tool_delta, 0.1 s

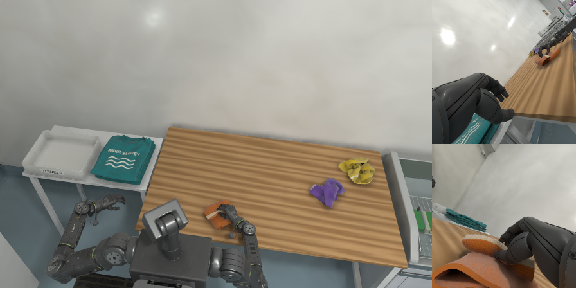R 69 1601 1054, -64 59 50, -23 -76 61, 10, tips 12 25 105, 18 49 106, 3 47 106, -11 43 103, -23 42 92. L -430 1526 1028, 47 82 33, -67 58 -47, 24, tips 12 -21 104, 18 -58 105, 3 -58 105, -11 -58 102, -23 -60 92. Base. Camera 1651, 2 72 69, 100 -3 0

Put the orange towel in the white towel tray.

R501510496503500501490t501505499i500496499m500499500r500498499l500500500 L500500500t500500500i500500500m500500500r500501500l500500500 B500500500
